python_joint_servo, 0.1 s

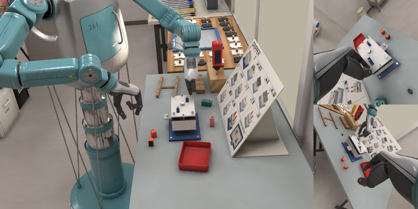R joints 44 68 -56 115 79 -49 -16, 410 -248 992, 0 0 -100, 57 82 0, 17, tips 15 24 124, 15 69 125, 7 44 74. L joints 46 21 -54 89 49 -75 -11, 470 66 929, -8 18 -98, -49 85 20, 0, tips 15 -35 124, 16 -55 126, 6 -44 70. Torso joints 411. Base. Camera 1039 -1012 1599, -49 71 -51, 85 52 -9
right.servo_j([0.765, 1.185, -0.978, 2.014, 1.375, -0.861, -0.280])
right.gripper.move(0.017)
right.move_thumb(0.015, 0.024, 0.124)
right.move_index(0.015, 0.069, 0.125)
right.move_middle(0.007, 0.044, 0.074)
left.servo_j([0.811, 0.358, -0.940, 1.548, 0.863, -1.313, -0.195])
left.gripper.move(0.000)
left.move_thumb(0.015, -0.035, 0.124)
left.move_index(0.016, -0.055, 0.126)
left.move_middle(0.006, -0.044, 0.070)
torso.move(0.411)
base.move(0.000, 0.000, 0.000)

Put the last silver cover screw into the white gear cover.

right.gripper.move(0.018)
left.servo_j([0.809, 0.358, -0.941, 1.545, 0.861, -1.308, -0.197])
left.move_thumb(0.016, -0.038, 0.123)
left.move_index(0.017, -0.052, 0.125)
left.move_middle(0.006, -0.044, 0.071)
